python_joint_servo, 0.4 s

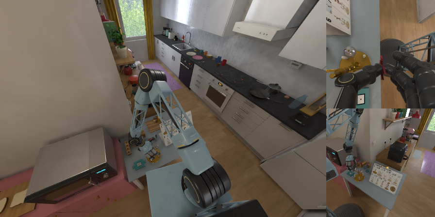R joints -12 63 27 122 115 -49 86, 405 165 259, -16 -47 -87, -96 -11 24, 0, tips 0 -7 173, 30 34 184, 0 15 179, -30 36 185. Torso joints 885. Base. Camera 17 183 1236, 66 -17 -73, -25 -97 0
arm.servo_j([-0.205, 1.092, 0.478, 2.138, 2.013, -0.850, 1.494])
arm.gripper.move(0.000)
arm.move_thumb(0.000, -0.007, 0.173)
arm.move_index(0.030, 0.034, 0.184)
arm.move_middle(0.000, 0.015, 0.179)
arm.move_ring(-0.030, 0.036, 0.185)
torso.move(0.885)
base.move(0.000, 0.000, 0.000)

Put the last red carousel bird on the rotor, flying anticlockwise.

arm.servo_j([-0.211, 1.106, 0.470, 2.132, 2.002, -0.842, 1.503])
arm.move_thumb(0.000, -0.002, 0.171)
arm.move_middle(0.000, 0.005, 0.176)
